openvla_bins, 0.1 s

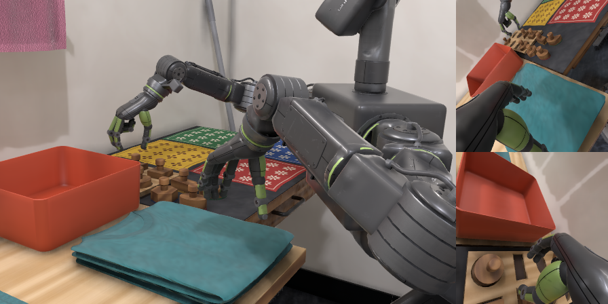R -251 -18 1268, -7 96 27, -91 4 -41, 47, tips 15 16 125, 23 78 125, 7 78 125, -10 40 66, -21 39 60. L 21 85 840, -2 96 27, 60 23 -77, 96, tips 15 12 123, 21 -106 124, 4 -106 125, -13 -107 122, -28 -104 102. Base. Camera 1201, 2 -96 -27

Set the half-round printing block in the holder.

140 130 123 128 119 126 125 128 128 128 128 128 128 128 128 128 128 128 128 128 128 128 128 128 128 128 128 128 255 128 128 128 128 128 128 128 128 128 128 128 128 128 128 128 128 128 128
